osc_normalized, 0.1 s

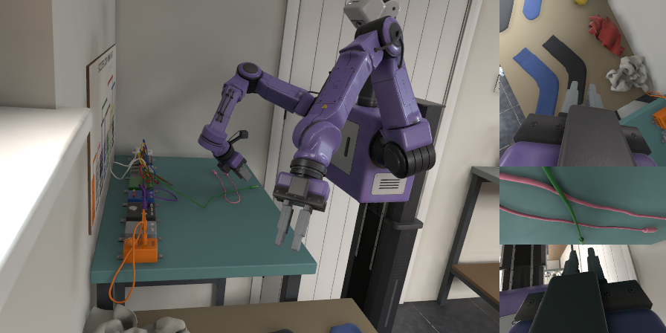R 335 -221 878, -66 -28 -70, 40 -92 -1, 20. L 466 445 993, 34 42 -84, 77 -64 -1, 20. Base. Camera 777 1058 1349, -32 -90 -31, -95 30 11

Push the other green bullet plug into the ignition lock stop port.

[-0.054, -0.021, -0.040, 0.003, -0.008, 0.000, 0.57, 0.000, 0.000, 0.000, 0.000, 0.000, 0.000, 0.57, 0.000, 0.000, 0.000]
